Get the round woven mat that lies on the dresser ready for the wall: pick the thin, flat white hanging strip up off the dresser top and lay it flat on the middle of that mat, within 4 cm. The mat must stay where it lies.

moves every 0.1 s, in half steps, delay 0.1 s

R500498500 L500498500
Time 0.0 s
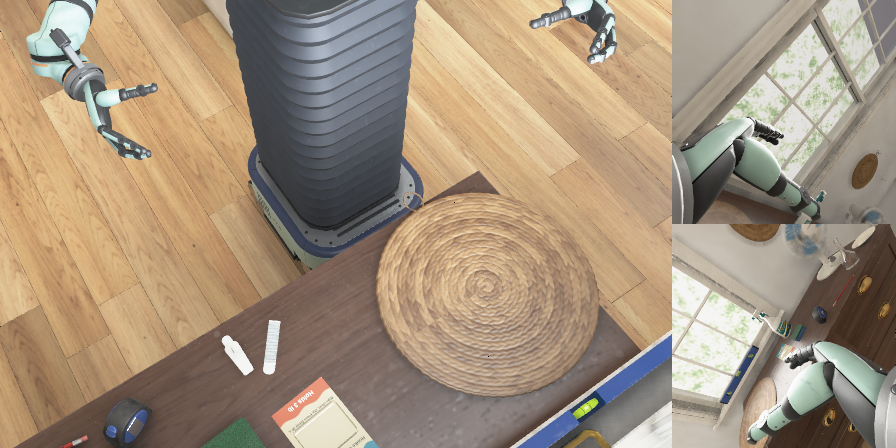C561 R424709410599495484487539409081t513490603i518589604m503590605e394701512 L577679421424490435435521573081t513510603i518411604m503411605e606689538

R500504500e491498501 L500504500
R501518502e481500500 L501520502e500522500
R500532500e479510501 L501536502e503538501
R500542500e485522498 L502542499e502548499
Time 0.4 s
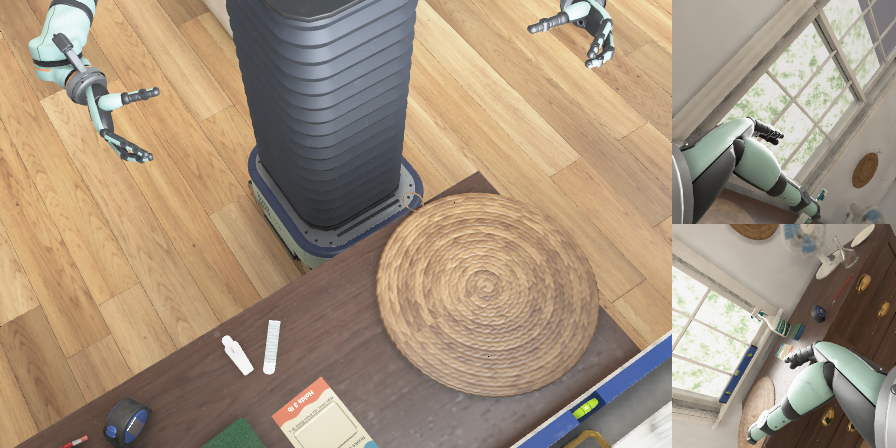C561 R424714410599495484487539409081t513490603i518589604m503590605e391701512 L577684422424490435435521573081t513510603i518411604m503411605e606693538

R500542500e490526499 L502542499e502550499
R500532500e493524500 L500532500e501548502
R501518502e493516500 L499516503e501538502
L499500503
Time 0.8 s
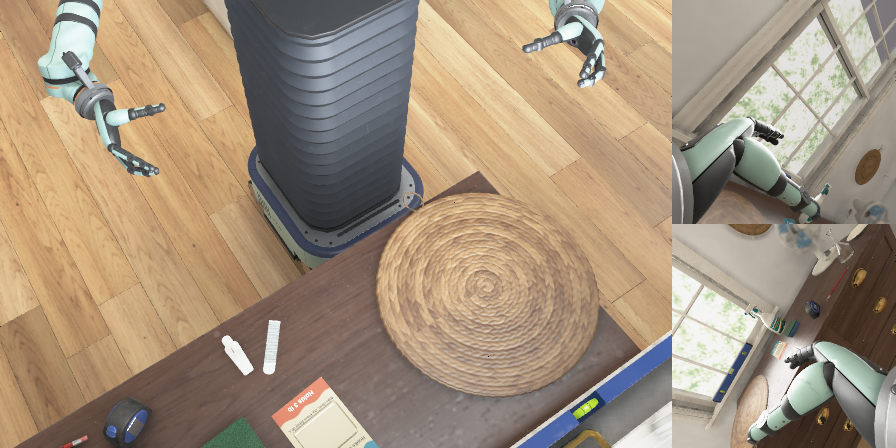C561 R424722410599495484487540409081t513490603i518589604m503590605e389706511 L577692421424491435435521573081t513510603i518411604m503411605e606704538

hold
hold
hold
hold
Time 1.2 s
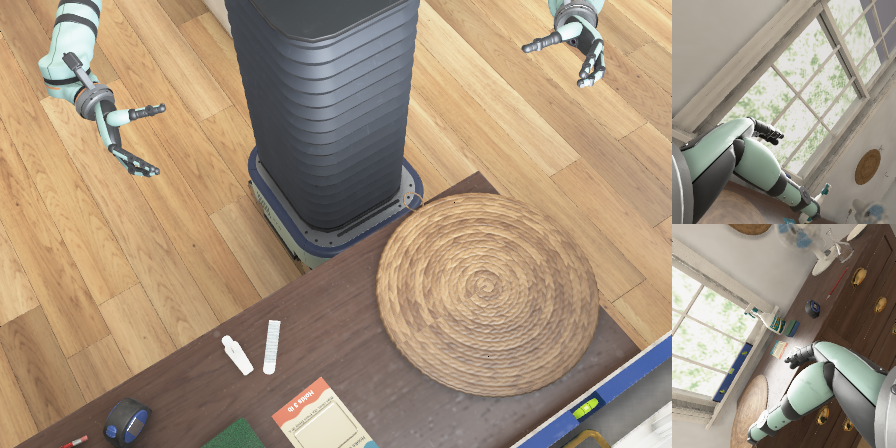C561 R424722410599495484487539409081t513490603i518589604m503590605e389706511 L577692422424490435435521573081t513510603i518411604m503411605e606704538

hold
Ri498500500m500490501
Ri497500500m500463490
Ri496500500m501450470
Rm502461461
Ri498500500m502481469
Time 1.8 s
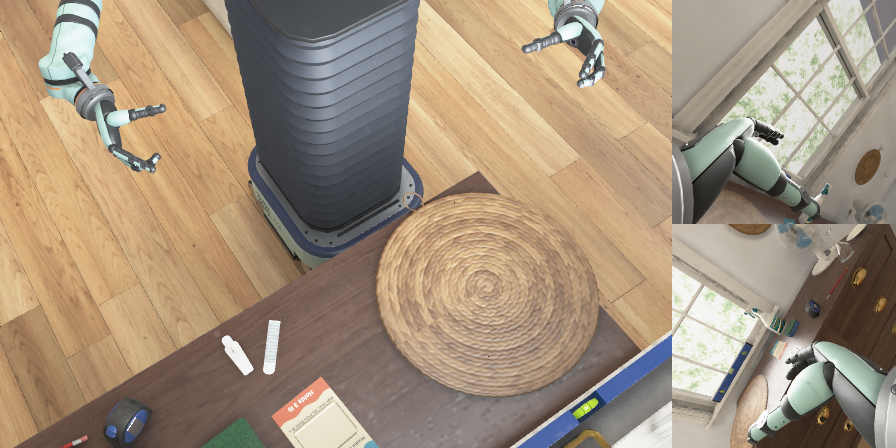C561 R424722410599495484487539409066t513490603i515589604m504546588e389706512 L577692421424490435435521573081t513510603i518411604m503411605e606704538

hold
Rm500498494
Rm500500496
R504500495501502502500t500505501i500496501
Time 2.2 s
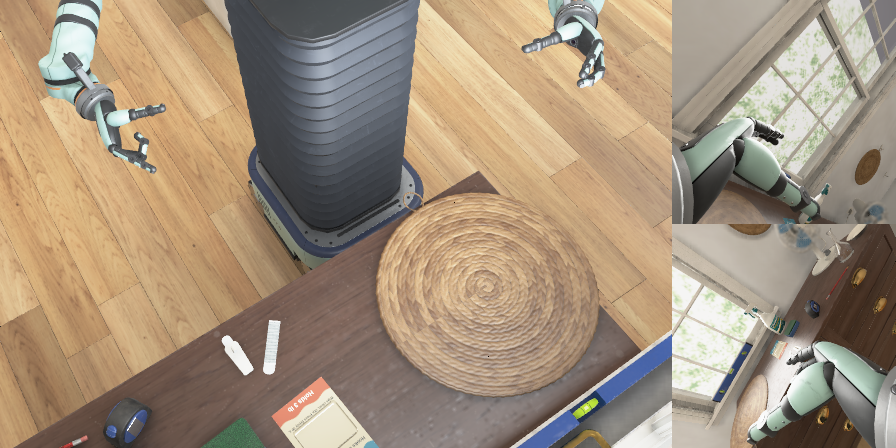C561 R424722410599495484487539409061t513489603i513589604m505536565e389706512 L577692421424490435435521573081t513510603i518411604m503411605e606704538

R513506483504508507500t500509500i499491499
R520510468507514512500t500511496i500490497
R528516457509520515500t500513489i500488489
R533518454511524517500t500512487i500488487
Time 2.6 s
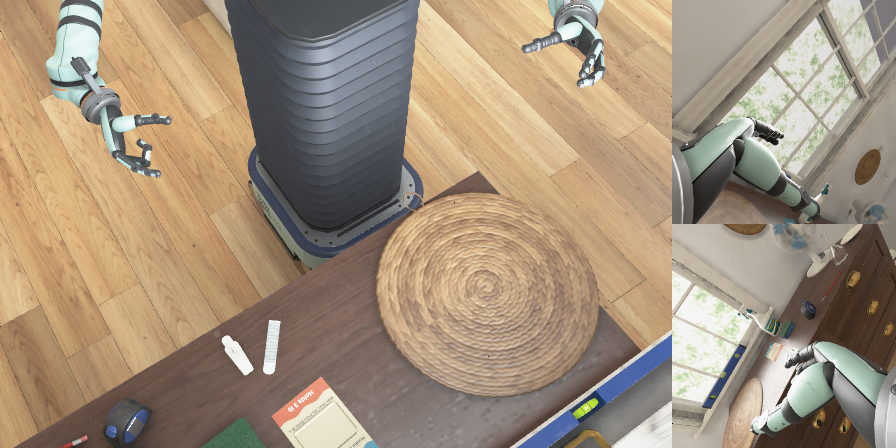C561 R427724405597502476478542412045t513500602i513578603m505537563e386705508 L577692422424490435435521573081t513510603i518411604m503411605e606704538

R530516458509522518500t500511490i500490490e452462450
R531512462507518515500t501511495i501490496e479494459
R534510460507520515500t500503500i500500499e539562476
R538514451509524518500t500509498i501491498m500500498
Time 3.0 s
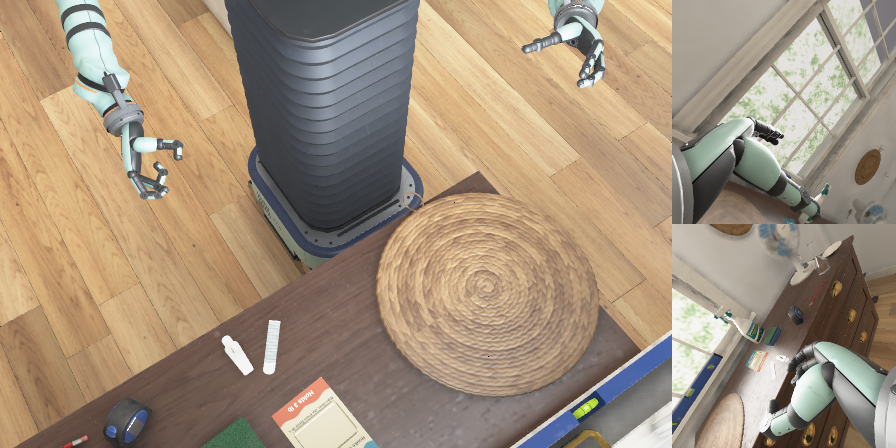C561 R435729395592515463460544419025t513514591i513565591m505537563e384707499 L577692421424490435435521573081t513510603i518411604m503411605e606704538

R538518444512530523500t500503499i500496500m500500499
R541518444512532523500m500499500
R542518446512530523500i500500501m500500501
R543518448514530522500t500501500i501496499e593556430
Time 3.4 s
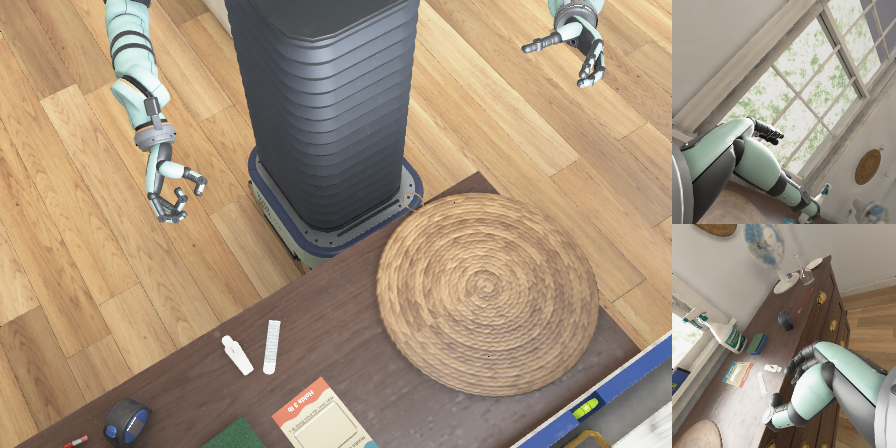C561 R443734382578532446437542434018t514518590i514560591m505536562e408729489 L577692421424490435435521573081t513510603i518411604m503411605e606704538

R543520448514530522500t501508498i502490496m500500498e570536424
R542518450514530522500t500500501i500501500m499500500e562526422
R542518453512528523500t500498500m500500501e566518424
R540520454512528523500t500496501m500500501e567512426
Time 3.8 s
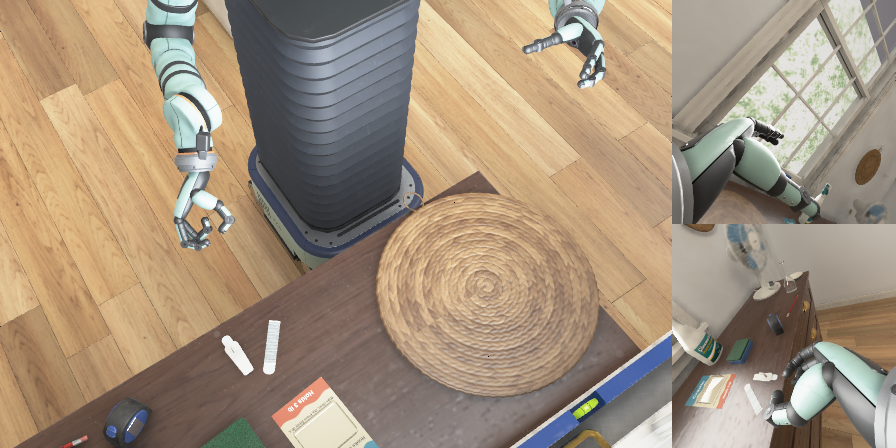C561 R452739370558550435418536455013t514521590i515556590m505536561e423735472 L577692421424490435435521573081t513510603i518411604m503411605e606704538

R539522457513530520500e576506432 L499496503
R537524458513530520500e586502437
R537528461511528521500e585494443
R535534462512528523500e581488445
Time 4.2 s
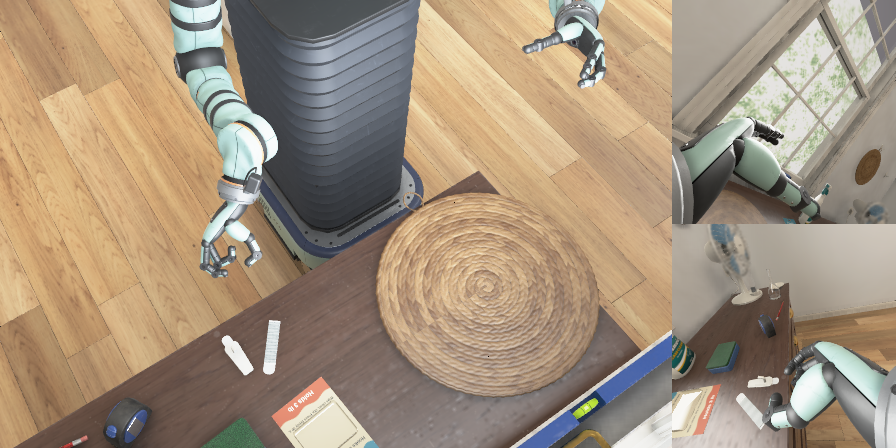C561 R460745359533563430406524477018t514518590i514561591m505536562e441735458 L577692421424490435435521573081t513510603i518411604m503411605e606704538

R530538465513528520500e574482445
R525548468513526520500e573476450
R515552472512524519500
R510554478508518514500
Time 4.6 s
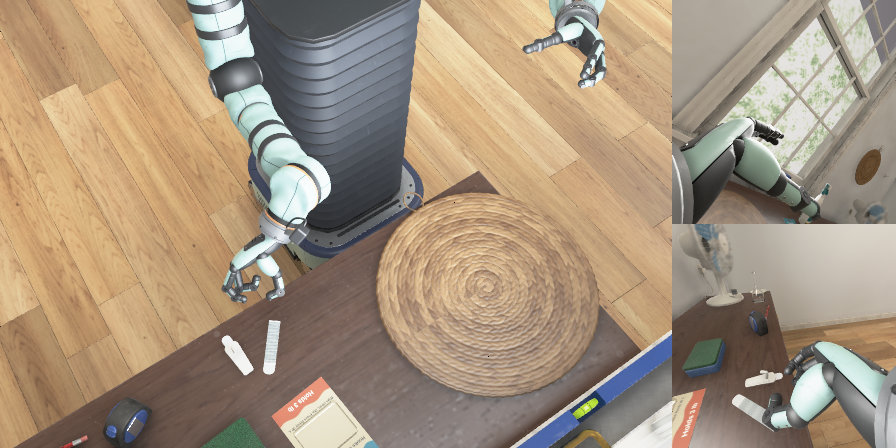C561 R466756351508573432400509499018t514518590i514561591m505536562e456730447 L577692421424490435435521573081t513510603i518411604m503411605e606704538

R504550483504510507500
R500536488501504502500
R497520495
R497508499
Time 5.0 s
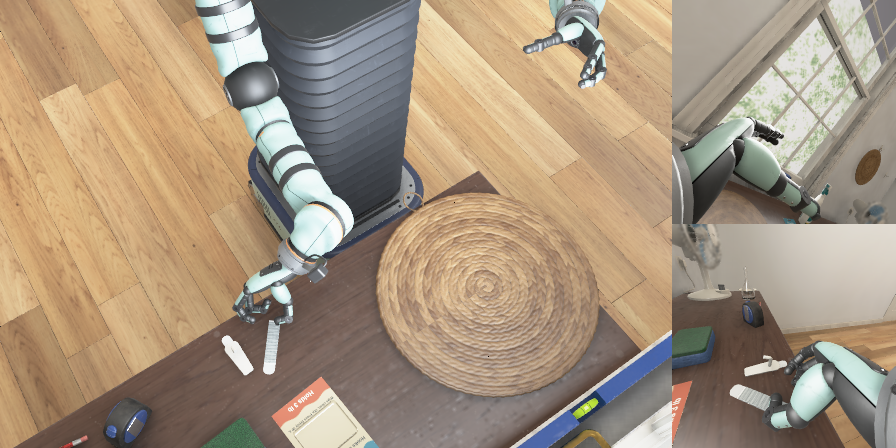C561 R467766347499575434400504506018t514518590i514561591m505536562e459727442 L577692421424490435435521573081t513510603i518411604m503411605e606704538

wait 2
R499496503
hold
R500498500
R502500496
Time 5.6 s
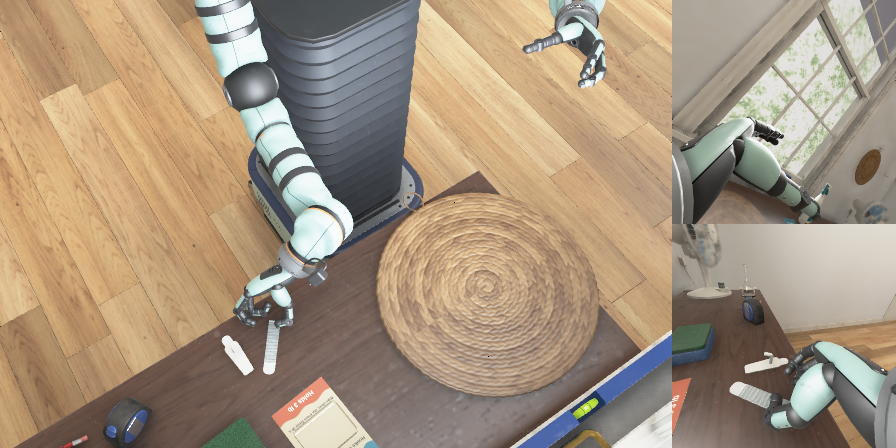C561 R467767347499575434400504506018t514518590i514561591m505536562e459727441 L577692421424490435435521573081t513510603i518411604m503411605e606704538

R501502494
R501504494
R503502493
R503502493
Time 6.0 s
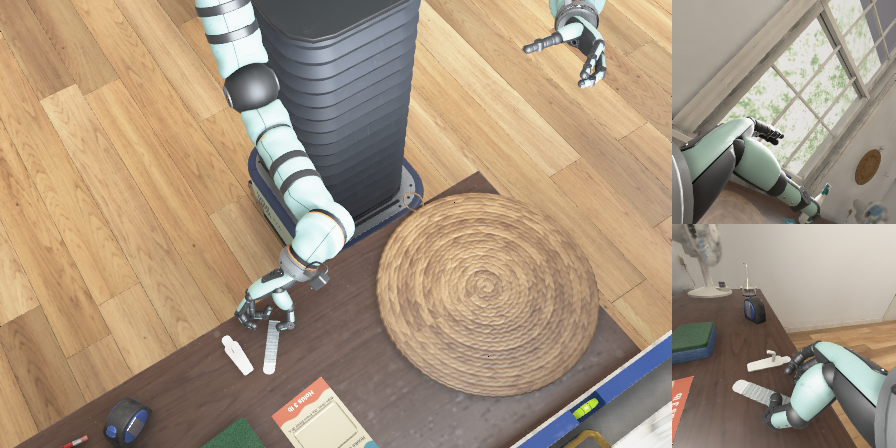C561 R468768346499575434400504506018t514518591i514561591m505536562e460726439 L577692421424490435435521573081t513510603i518411604m503411605e606704538

R503502493500502500500
R503502493
R503502493
R502504496
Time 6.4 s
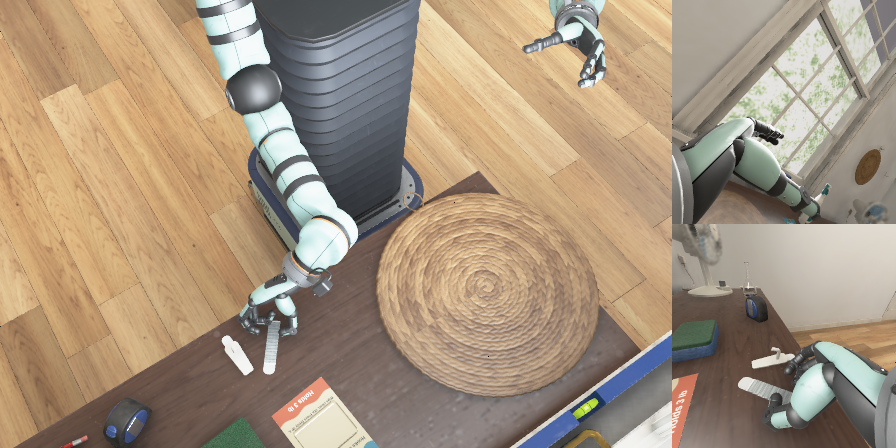C561 R469769344498575434400504507018t514518590i514561591m505536562e461724437 L577692421424490435435521573081t513510603i518411604m503411605e606704538

R501504497
R501504497
R502506499
R500508500e511496495
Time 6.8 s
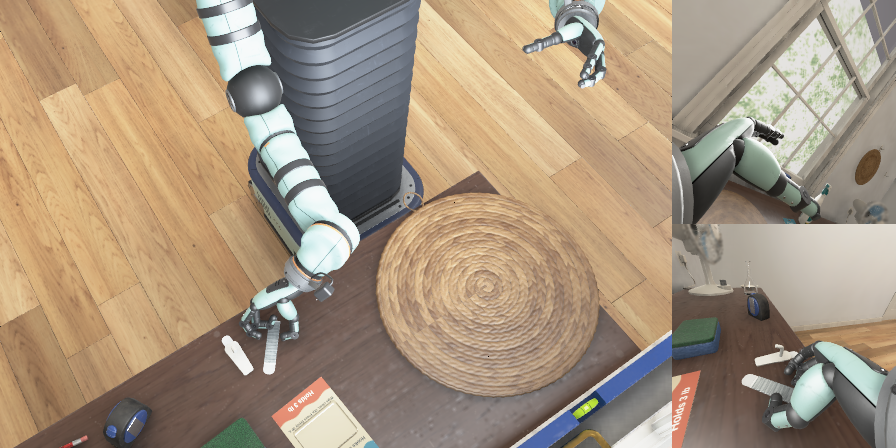C561 R469771343498575434400504507018t514518591i514561591m505536562e462723435 L577692421424490435435521573081t513510603i518411604m503411605e606704538

R498508501e512496497
R499508503e510496496
R499508503e507496496
R498508501e508496495
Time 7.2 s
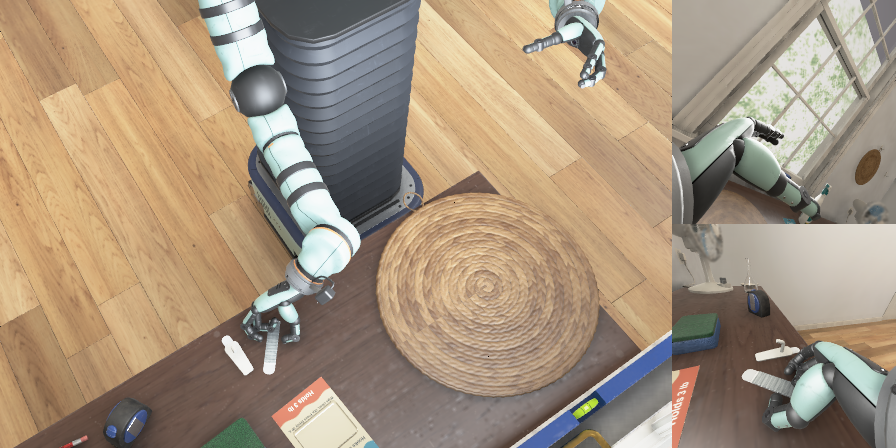C561 R469773343498575434400504507018t514518590i514561591m505536562e464723436 L577692421424490435435521573081t513510603i518411604m503411605e606704538

R498496501e501498497
hold
Ri499500501
hold
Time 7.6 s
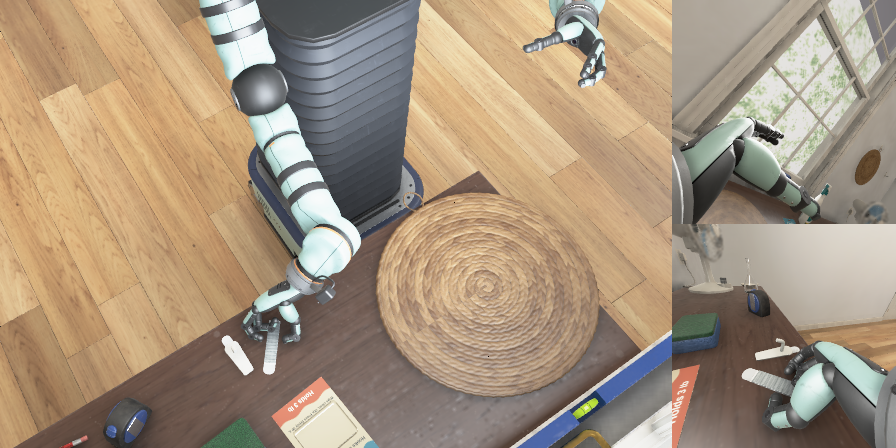C561 R469773343498576434400504507018t514518590i514561591m505536562e464723436 L577692421424490435435521573081t513510603i518411604m503411605e606703538

hold
hold
hold
R497500502i500501500
R494500501t500504500i500496500
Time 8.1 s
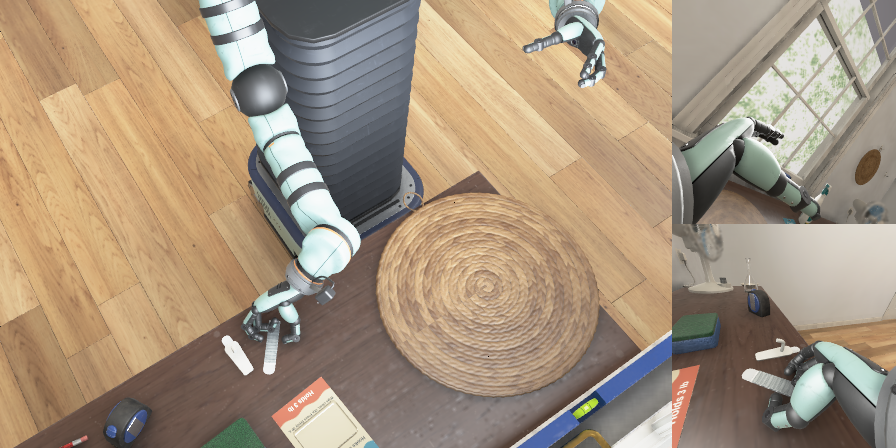C561 R469773343499575434400504507018t514518590i514560591m505536562e463723436 L577692421424490435435521573081t513510603i518411604m503411605e606704538

Rt500505500i500495500
hold
Rt500503500i500495500
Ri500496500
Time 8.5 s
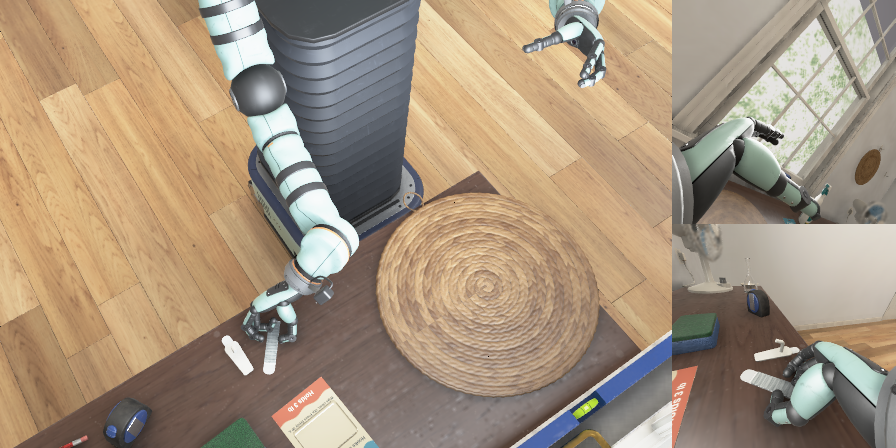C561 R469773343498575434400504507011t514523591i514555591m505536562e463723436 L577692422424490435435521573081t513510603i518411604m503411605e606704538

Rt500502500i500496501
R498498501t500502500i500496501
Rt501503500i501496501
Rt500499500i500495500
Rt500501499i500498499
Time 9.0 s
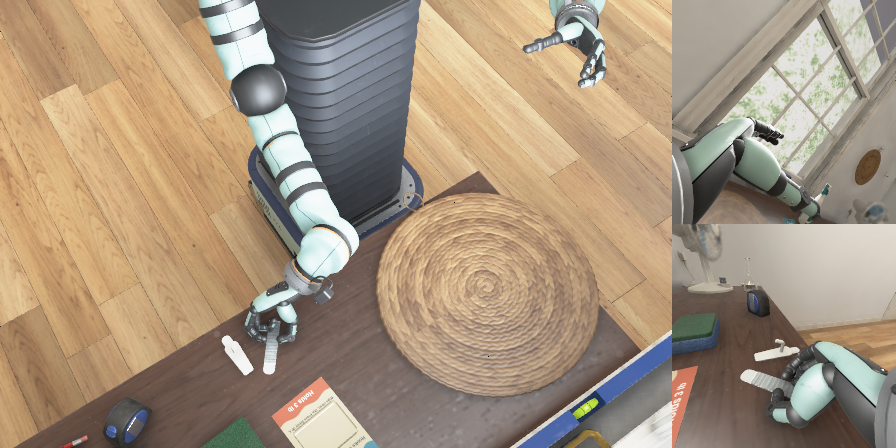C561 R469773343498575434400504507007t514524591i515551593m505536562e463723436 L577692422424490435435521573081t513510603i518411604m503411605e606704538

Rt501505497i501495497m500500499
R500502500t501509496i502493495m500500497
Rt501510496i502491495
R498500501m500500497
Rm500500497
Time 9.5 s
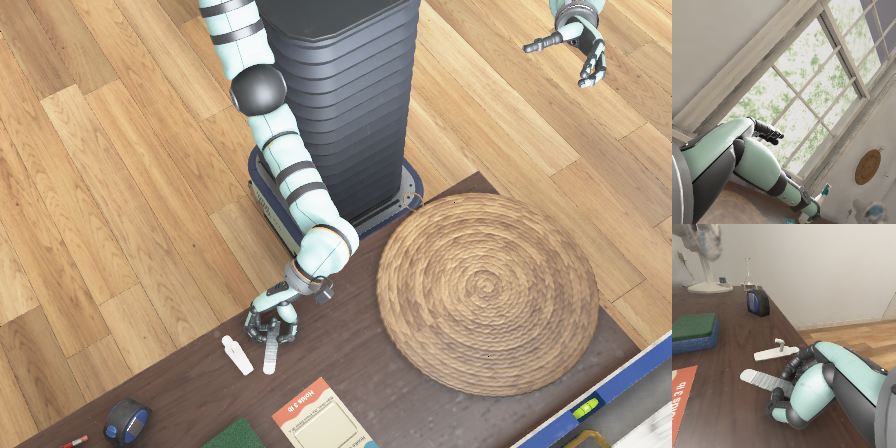C561 R469773343499575434400504507007t515524591i516551592m505536559e463723436 L577692422424490435435521573081t513510603i518411604m503411605e606703538

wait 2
R497498499m500500497
R497496499
hold
R498494501m500501498
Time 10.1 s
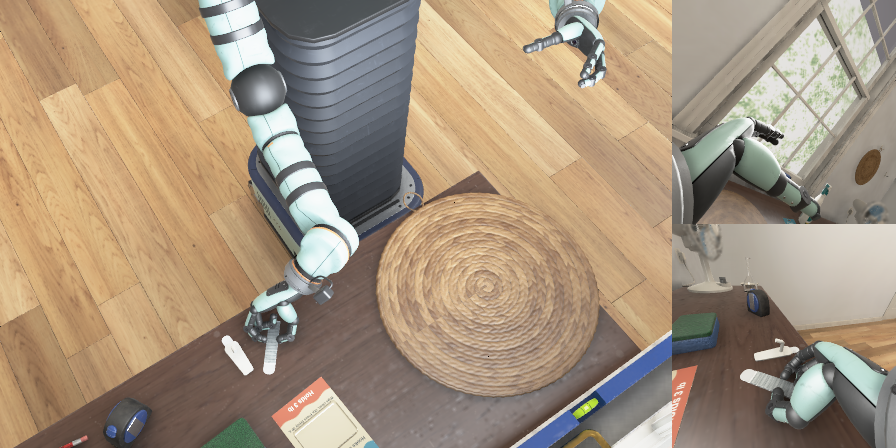C561 R469773343499576434400504507007t515524591i516551592m505536555e463723436 L577692421424490435435521573081t513510603i518411604m503411605e606704538

R498492501
hold
R498492501
Rt501508496i501492496m500500499
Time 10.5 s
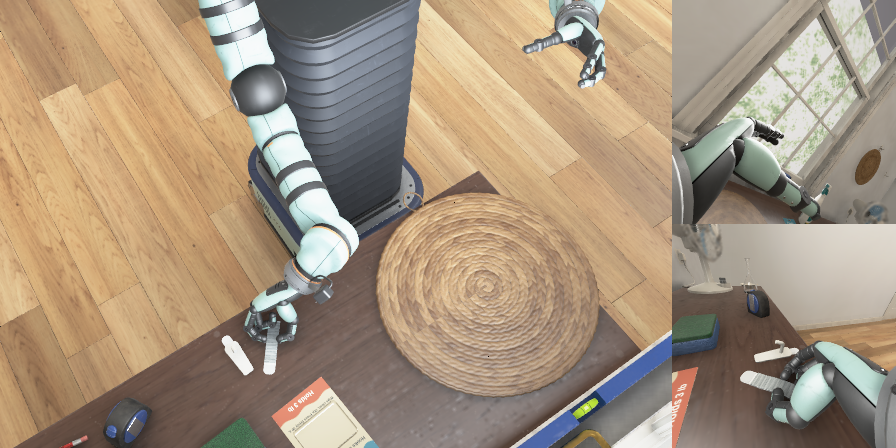C561 R469772343499575434400504507008t514524591i516551592m505537553e463723436 L577692421424490435435521573081t513510603i518411604m503411605e606704538

R498494501t500505497i500495497
R498492501t501504498i500496498
R498488501
R499480503m500500501
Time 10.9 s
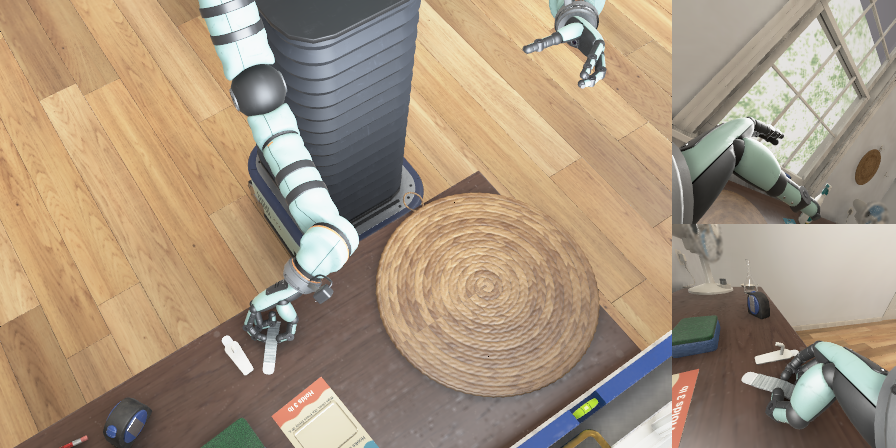C561 R469771343499576434400504507008t515524591i515551592m505537553e463723436 L577692421424490435435521573081t513510603i518411604m503411605e606704538

R503466505500496500500t500504498
R510456505500492500500
R529452508500484500500
R546454514500476500500
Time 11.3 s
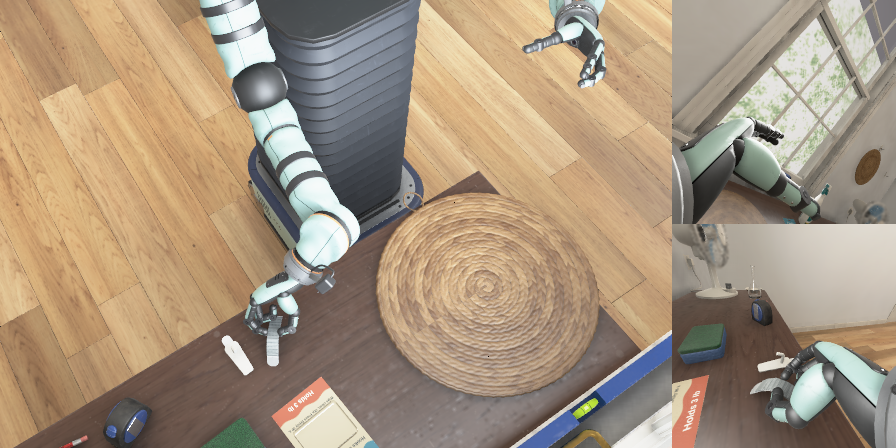C561 R472762344503576435400504500008t515524591i515551592m505537553e464725440 L577692421424490435435521573081t513510603i518411604m503411605e606704538

R566462520500468500500i501495498
R581470525498464501500t500505497i501494497
R590480527497464499500t500506497i501493497m500500499e504506518
R594484526499464498500t500507497i501492496e505504511
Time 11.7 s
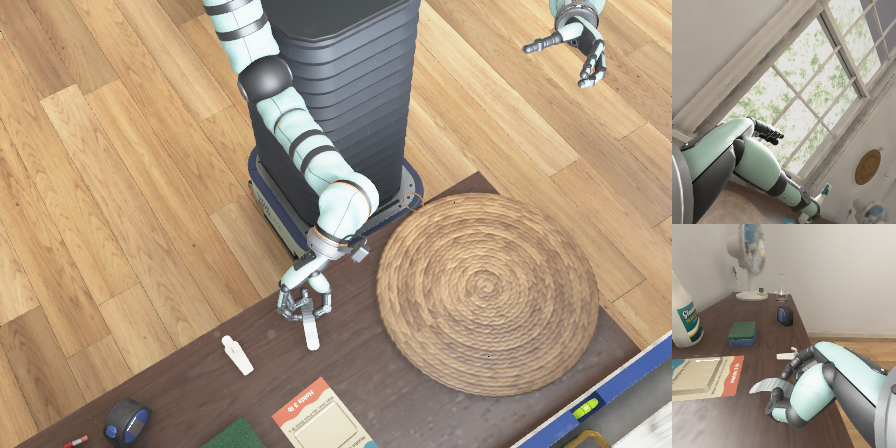C561 R490756349520575437403504474008t515524591i515551592m505537553e465728446 L577692421424490435435521573081t513510603i518411604m503411605e606703538

R597490527501464497500t500508496i502491495e511500507
R598494529499464498500t500509496e515498505
R597494527499464498500e514494500
R597496527499466498500e517492497
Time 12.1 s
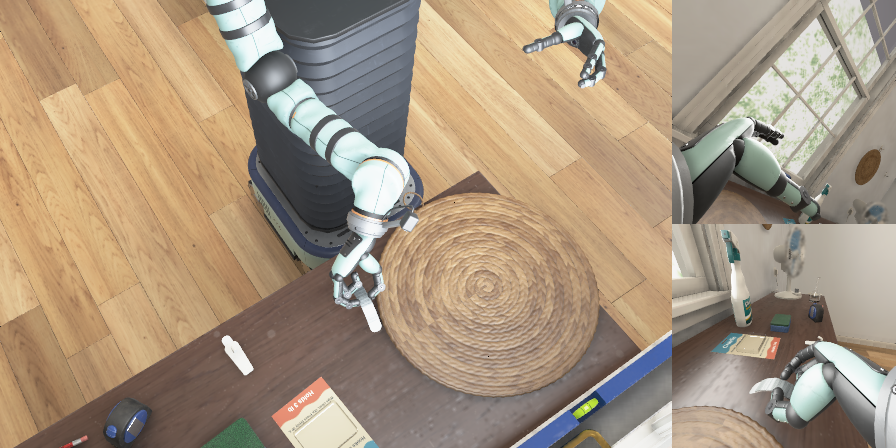C561 R513755355536575445414504449008t515524591i516551592m505537553e468727447 L577692421424490435435521573081t513510603i518411604m503411605e606703538

R597498527499466498500e519490493
R597502527502464499500e519488488
R596504525501464497500
R596508525499464498500
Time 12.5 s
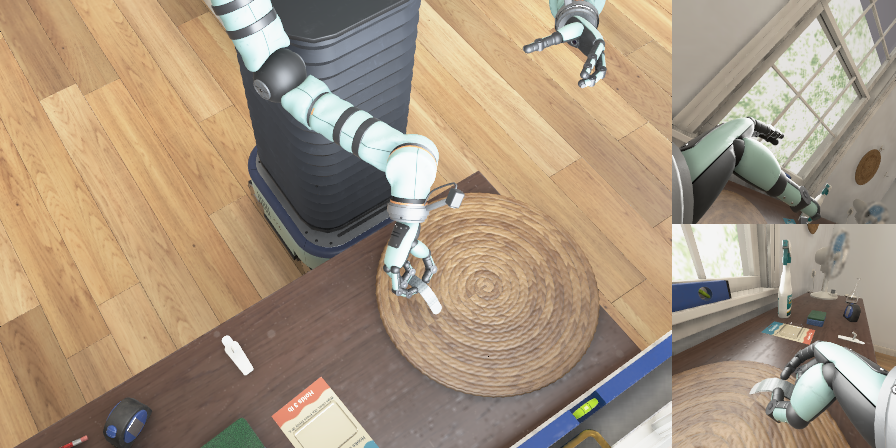C561 R535756361550575456430504428008t514524591i516551592m505537553e473725445 L577692421424490435435521573081t513510603i518411604m503411605e606704538

R591514526499462498500
R585520523501462497500
R567532517501466497500
R550540512502472499500
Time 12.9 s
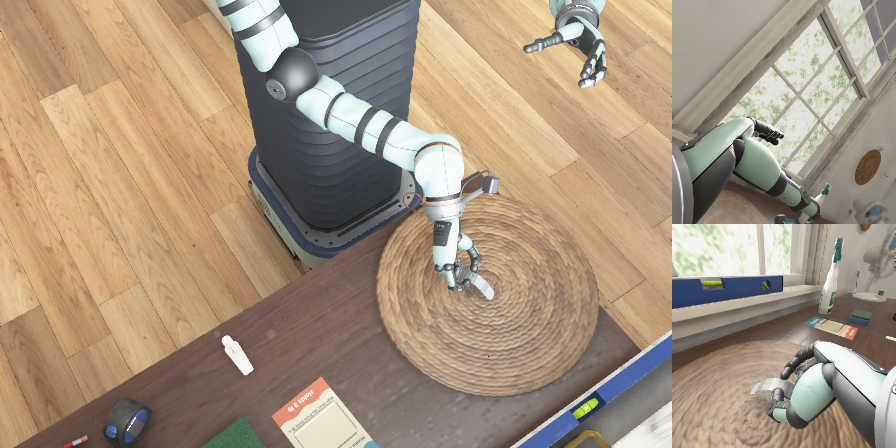C561 R555761367560574471452504412008t514524591i516551592m505537553e478720441 L577692422424490435435521573081t513510603i518411604m503411605e606704538

R528542506502482499500
R509540504499490498500
R501528502
R498514501502498499500t501508496i501492496
